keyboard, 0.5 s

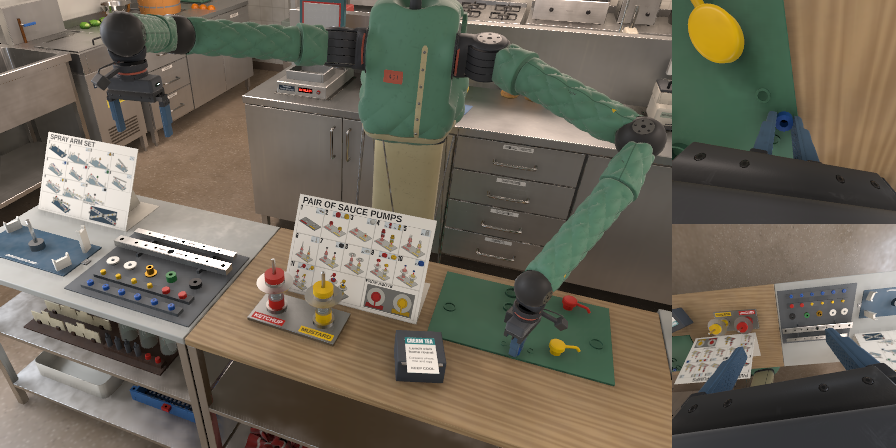R -438 460 1094, 0 100 0, -97 0 24, 110. L 482 1021 949, 0 100 0, -69 0 -72, 22. Base. Camera 1044, 0 55 84, 100 0 0

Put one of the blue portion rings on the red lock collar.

R> d1 L> a22 r29 w5 e2 x9
